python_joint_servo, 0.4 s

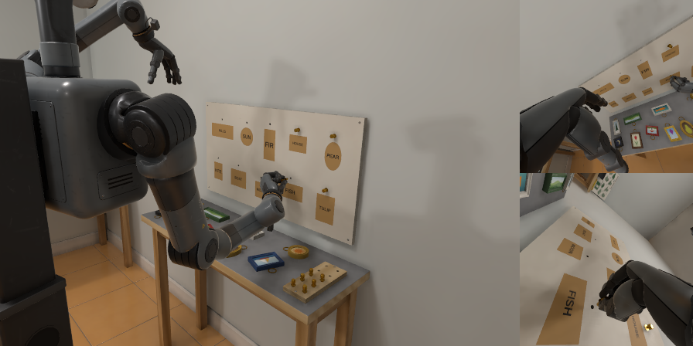R joints 13 -1 -1 71 -39 28 -34, 718 -172 239, 97 -22 6, 18 91 36, 0, tips 16 39 123, 24 57 124, 6 55 124, -14 43 56. L joints 85 77 -39 103 -96 98 -135, 503 169 585, 0 0 -100, -100 0 0, 96, tips 17 13 122, 29 -106 123, 6 -107 125, -18 -107 121. Torso joints 688. Base. Camera -380 -667 596, 85 46 -26, 48 -88 2
right.servo_j([0.233, -0.016, -0.015, 1.233, -0.687, 0.496, -0.598])
right.gripper.move(0.000)
right.move_thumb(0.016, 0.039, 0.123)
right.move_index(0.024, 0.057, 0.124)
right.move_middle(0.006, 0.055, 0.124)
right.move_ring(-0.014, 0.043, 0.056)
left.servo_j([1.487, 1.347, -0.677, 1.801, -1.669, 1.718, -2.365])
left.gripper.move(0.096)
left.move_thumb(0.017, 0.013, 0.122)
left.move_index(0.029, -0.106, 0.123)
left.move_middle(0.006, -0.107, 0.125)
left.move_ring(-0.018, -0.107, 0.121)
torso.move(0.688)
base.move(0.000, 0.000, 0.000)

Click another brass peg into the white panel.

right.servo_j([0.247, -0.022, -0.004, 1.212, -0.680, 0.504, -0.615])
right.move_thumb(0.021, 0.067, 0.111)
right.move_index(0.023, 0.040, 0.115)
right.move_middle(0.006, 0.041, 0.116)
right.move_ring(-0.013, 0.043, 0.056)
left.servo_j([1.486, 1.348, -0.676, 1.802, -1.668, 1.717, -2.365])
